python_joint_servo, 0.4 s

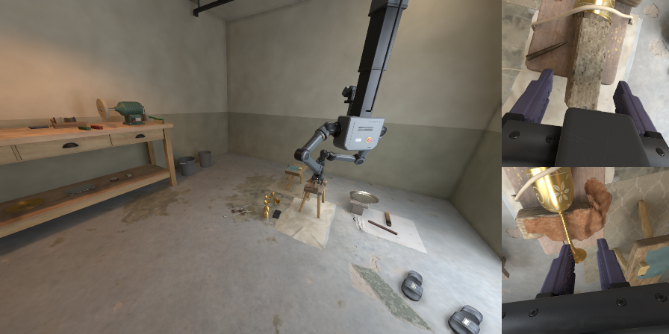R joints 21 7 -78 103 16 -99 98, 319 81 491, 32 -5 -95, 56 81 15, 30. L joints -40 53 -47 125 23 -29 13, 150 173 414, 47 -32 -83, -57 -82 0, 80. Torso joints 121. Base. Camera -1270 1116 1156, 92 -16 -36, -16 -99 3
right.servo_j([0.362, 0.119, -1.366, 1.792, 0.286, -1.735, 1.705])
right.gripper.move(0.030)
left.servo_j([-0.702, 0.933, -0.822, 2.180, 0.402, -0.508, 0.235])
left.gripper.move(0.080)
torso.move(0.121)
base.move(0.000, 0.000, 0.000)

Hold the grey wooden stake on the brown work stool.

right.servo_j([0.362, 0.119, -1.366, 1.791, 0.286, -1.733, 1.705])
left.servo_j([-0.603, 0.788, -0.846, 1.913, 0.375, -0.177, 0.240])
